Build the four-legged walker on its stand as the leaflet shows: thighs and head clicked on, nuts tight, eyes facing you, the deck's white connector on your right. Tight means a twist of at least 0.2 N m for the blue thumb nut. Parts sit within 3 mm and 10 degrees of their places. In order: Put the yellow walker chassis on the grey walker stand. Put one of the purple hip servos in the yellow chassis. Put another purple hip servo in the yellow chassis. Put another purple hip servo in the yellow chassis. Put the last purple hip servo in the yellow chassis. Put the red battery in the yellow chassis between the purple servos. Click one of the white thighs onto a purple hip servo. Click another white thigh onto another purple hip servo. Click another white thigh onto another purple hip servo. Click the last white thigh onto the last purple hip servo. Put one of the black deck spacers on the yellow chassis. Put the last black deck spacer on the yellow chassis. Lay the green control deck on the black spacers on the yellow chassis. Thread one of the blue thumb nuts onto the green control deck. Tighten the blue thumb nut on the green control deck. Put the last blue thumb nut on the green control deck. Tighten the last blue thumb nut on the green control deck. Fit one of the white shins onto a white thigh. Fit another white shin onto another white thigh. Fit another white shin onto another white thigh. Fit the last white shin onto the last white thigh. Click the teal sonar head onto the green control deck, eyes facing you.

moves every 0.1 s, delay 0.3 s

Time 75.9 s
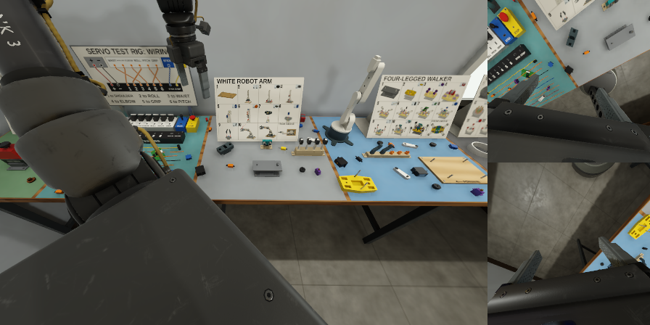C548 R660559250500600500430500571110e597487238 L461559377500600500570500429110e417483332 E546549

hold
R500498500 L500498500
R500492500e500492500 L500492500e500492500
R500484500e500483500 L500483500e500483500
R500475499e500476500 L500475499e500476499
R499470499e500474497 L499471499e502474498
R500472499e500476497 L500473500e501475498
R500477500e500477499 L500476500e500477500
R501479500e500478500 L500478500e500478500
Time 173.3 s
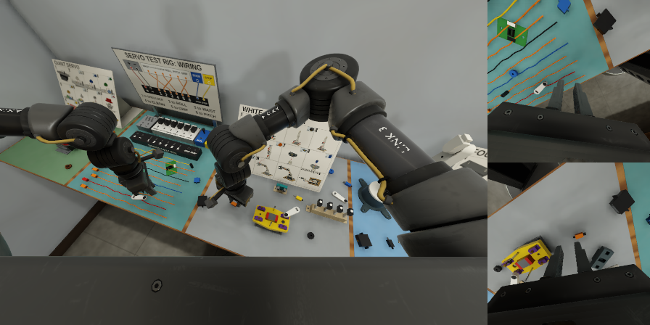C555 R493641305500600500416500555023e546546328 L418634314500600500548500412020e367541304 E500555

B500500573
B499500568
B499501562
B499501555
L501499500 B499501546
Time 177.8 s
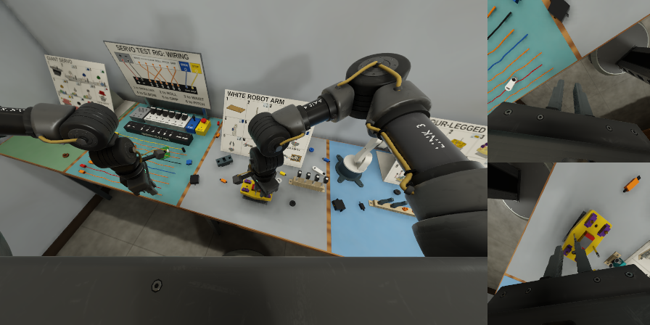C555 R518642317500600500452501588023e567547332 L418634314500600501547500412020e365540300 E500555

R560501527500533500500e557495481
R560500527500533500500
R560500527500534499500
R559501527500534499500
R559501528501533500500
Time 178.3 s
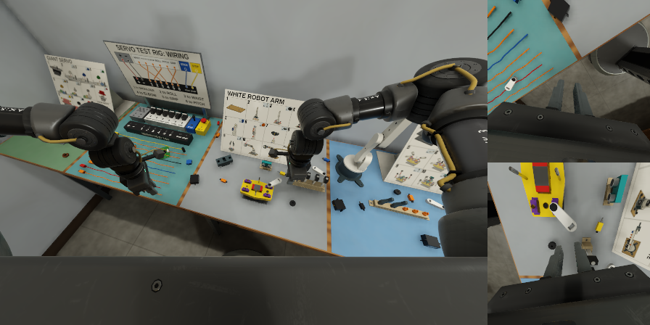C555 R548642331500600500508500600023e599546326 L418634314500600501547500412020e365540300 E500555

R559501527501532500503
R559501525500526500500
R558503523500518500500
R549511518500509500500
R537520513
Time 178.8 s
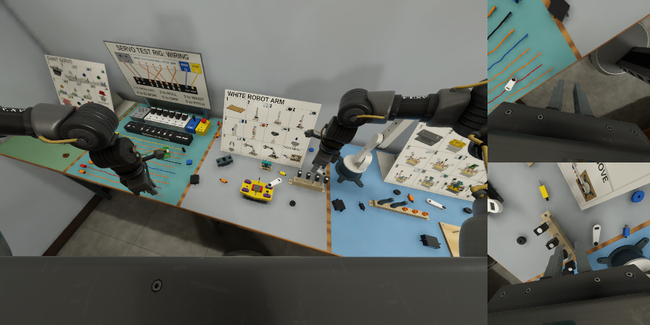C555 R577642344500600500560500580025e620547314 L418634314500600501547500412020e365540300 E500555

R521529507
R509533504e496517503
R501532501e494516504
R499526500e494513504
R499515499
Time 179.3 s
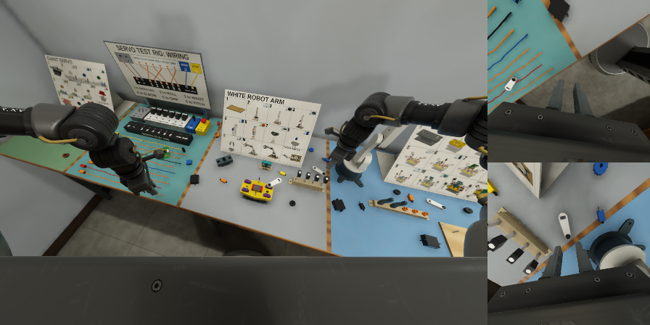C555 R596651351499600499570501572026e627551309 L418634314500600501547500412020e365540300 E500555

hold
hold
hold
hold
hold
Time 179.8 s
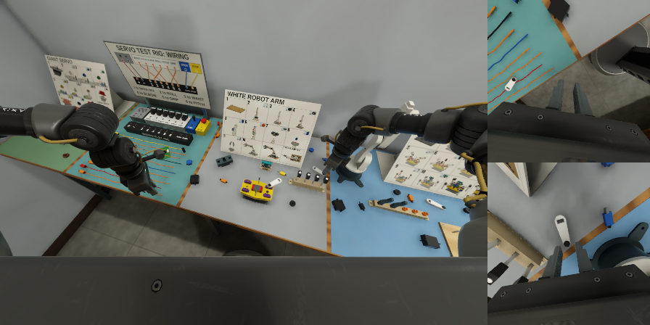C555 R596660351500600500569500572026e625557310 L418635314500600501547500412020e365540300 E500555

hold
R499508499500499500500
R498516498
R498521498500499500500
R499518500
R500512500
hold
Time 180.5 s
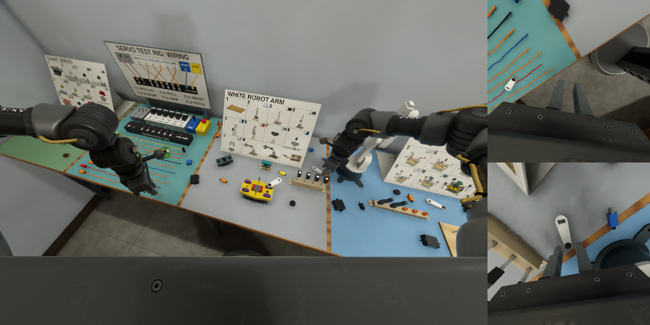C555 R595664351500600500569500573026e625558311 L418634314500600501547500412020e365540301 E500555

hold
R500500499500500500474
hold
hold
hold
hold
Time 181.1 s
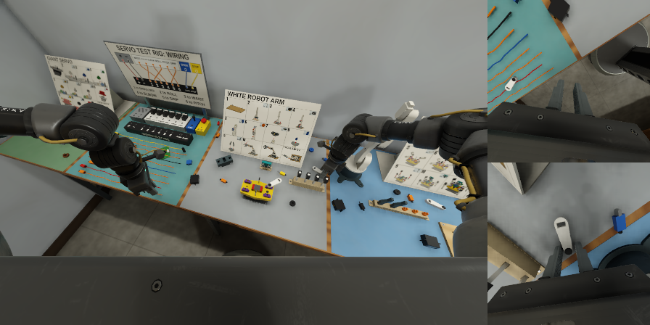C555 R595668351500600500568500573026e624562311 L418634314500600501547500412020e365540300 E500555

hold
R500490500
R500479500
R498463500501499500500
R495452498500498500500
R486443496500495500500
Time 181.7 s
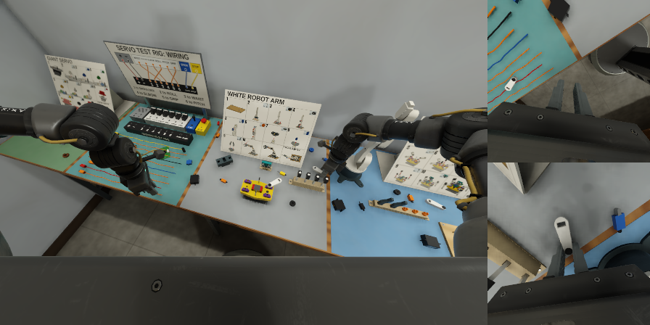C555 R595666351500600500568500573016e624561311 L418635314500600500547500412020e365540300 E500555

R475444493499491500500
R460455489499485500500
R448470486499480500500e477477517
R439484483500476499500e469487523
R436494482500475499500e462493526
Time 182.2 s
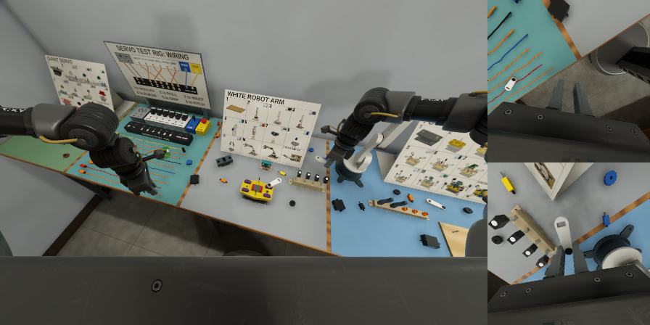C555 R588642349500600501562500579016e627548309 L418634314500600501547500412020e365540301 E500555

R435499482499475500500
R436500482499476501500
R435500482500475501500
R436500482500475500500
R436500482500475500500
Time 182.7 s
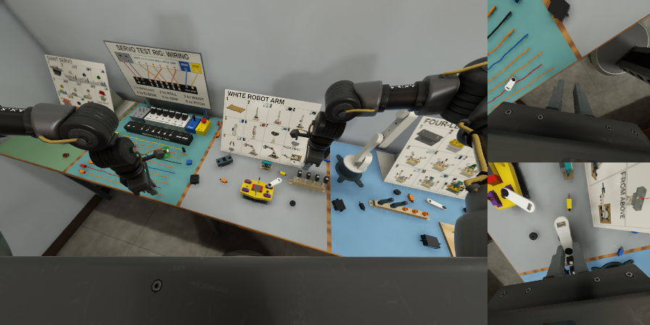C555 R559636341501600500526500597016e612541319 L418634314500600500547500412020e365540300 E500555

R436500482500476500500e439498516
R436500482500476500500
R437500482500476500500
R441500484500477501500
R448504485500480501500
